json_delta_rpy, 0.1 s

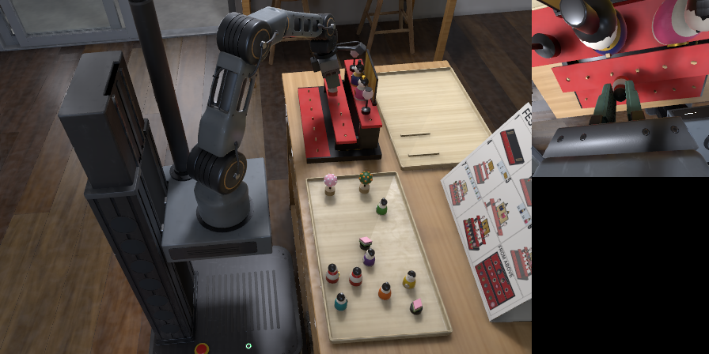R 409 357 140, 24 -1 -97, -1 -100 1, 18. Base. Camera 175 -831 962, 0 70 -72, 100 -6 -6

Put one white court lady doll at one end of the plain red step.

{"arm": {"position": {"x": 4.4, "y": 16.3, "z": -1.1}, "rotation": {"roll": 0.0, "pitch": 0.0, "yaw": -0.7}, "grip": 0.13}}
